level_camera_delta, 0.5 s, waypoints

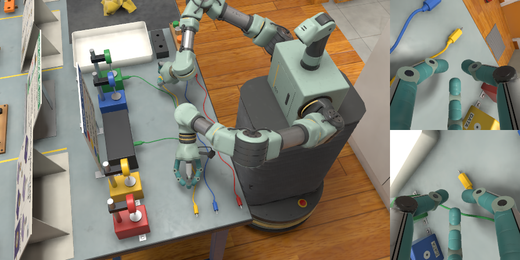R -144 1145 1083, -43 73 53, 41 69 -60, 22, tips 0 -19 147, 17 10 146, -17 9 146. L -26 1146 571, 1 73 -68, 7 -68 -73, 22, tips 0 19 147, 16 -10 147, -17 -10 146. Base. Camera 1216, 0 82 57, 100 0 0

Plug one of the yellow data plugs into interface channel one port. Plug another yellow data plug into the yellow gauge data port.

R512523494504520496500t500500500i500500500m499501500 L517524471498478494501t500500500i500500500m500500500 B500500500
